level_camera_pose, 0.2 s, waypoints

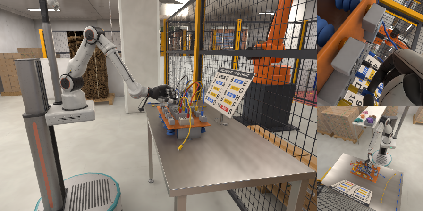R 128 322 1196, 93 24 -27, 27 3 96, 0, tips 26 51 155, 26 78 157, 9 65 88, -14 62 79, -32 60 72. Base. Camera 1368, 0 28 96, 100 1 0
R532581549593524473527503596000t500500500i500500500m500500500r500500500l500500500 B500500500

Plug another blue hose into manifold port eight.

R532582549t503512494i502490494r500500499l501500500
